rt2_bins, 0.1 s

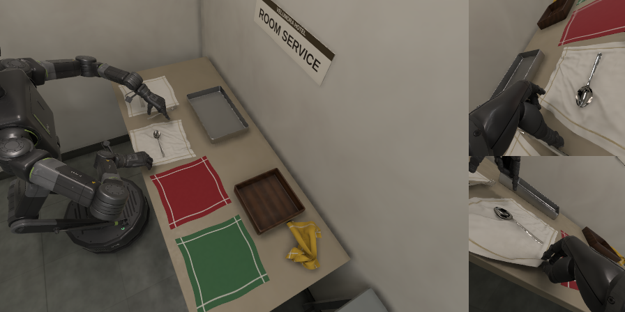R 370 -159 825, 25 8 -96, 97 -1 25, 0, tips 17 49 120, 23 59 126, 3 53 124, -13 51 122, -28 53 109. L 519 82 878, 0 0 -100, -76 65 0, 70, tips 15 12 123, 15 -102 125, 6 -44 74, -10 -40 66, -21 -39 60. Base. Camera 403 -901 1875, 31 47 -82, 89 -45 8

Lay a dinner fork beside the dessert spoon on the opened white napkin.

0 128 128 128 128 128 128 255 128 128 128 128 128 128 128 128 128 128 128 128 128 128 128 128 129 128 128 128 126 91 128 122 128 128 132 129 128 128 128 128 128 128 128 128 128 128 128 128
